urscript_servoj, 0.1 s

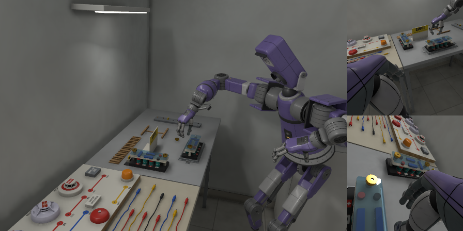R joints 126 80 -106 116 70 -48 30, 499 -306 928, 0 1 -100, 97 25 0, 32, tips 15 23 125, 24 71 126, 6 71 125, -10 40 65. L joints 116 96 -74 115 129 -73 -14, 361 297 1062, -27 -33 -91, -76 64 0, 96, tips 15 12 123, 21 -106 124, 4 -106 125, -13 -107 122. Torso joints 400. Base. Camera 1234 985 1582, -42 -84 -35, -90 43 5
servoj([2.2017, 1.3902, -1.8486, 2.0295, 1.2187, -0.8353, 0.5298]) # right
rq_move(169) # right
set_thumb([0.015, 0.023, 0.125]) # right
set_index([0.024, 0.071, 0.126]) # right
set_middle([0.006, 0.071, 0.125]) # right
set_ring([-0.010, 0.040, 0.065]) # right
servoj([2.0268, 1.6728, -1.2958, 2.0055, 2.2578, -1.2767, -0.2359]) # left
rq_move(0) # left
set_thumb([0.015, 0.012, 0.123]) # left
set_index([0.021, -0.106, 0.124]) # left
set_middle([0.004, -0.106, 0.125]) # left
set_ring([-0.013, -0.107, 0.122]) # left
set_torso([0.400])
set_base([0.000, 0.000, 0.0000])

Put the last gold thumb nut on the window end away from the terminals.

servoj([2.1793, 1.4508, -1.8362, 1.8661, 1.6191, -0.7741, -0.1191]) # right
rq_move(170) # right
set_index([0.024, 0.071, 0.125]) # right
set_middle([0.006, 0.070, 0.125]) # right
set_ring([-0.010, 0.040, 0.066]) # right
servoj([2.0268, 1.6719, -1.2953, 2.0051, 2.2566, -1.2777, -0.2352]) # left
